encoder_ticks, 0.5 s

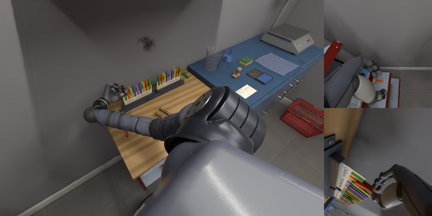R joints 28 13 -26 72 -63 -97 -2, 548 -414 142, -41 -91 -8, 91 -41 -5, 8, tips 15 33 124, 23 56 125, 8 54 125, -10 43 56, -22 42 51. L joints 53 67 -55 111 49 -71 53, 551 350 211, 0 0 -100, -98 -19 0, 36, tips 15 -21 124, 24 -72 125, 6 -73 125, -10 -40 66, -21 -39 60. Torso joints 809. Base. Head -58 52. Camera 90 -63 664, 33 -53 -79, -85 -53 0
2364,2198,1755,2865,1337,949,2030,8,15,33,124,23,56,125,8,54,125,-10,43,56,-22,42,51,2653,2813,1423,3308,2600,1236,2655,36,15,-21,124,24,-72,125,6,-73,125,-10,-40,66,-21,-39,60,809,0,0,2048,1386,2637

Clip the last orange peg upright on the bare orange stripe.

2361,2197,1755,2862,1336,950,2036,0,18,53,117,22,47,121,6,44,120,-11,43,55,-22,42,51,2653,2813,1423,3308,2600,1236,2656,36,15,-21,124,24,-72,125,6,-73,125,-10,-41,66,-21,-40,60,809,0,0,2048,1387,2637
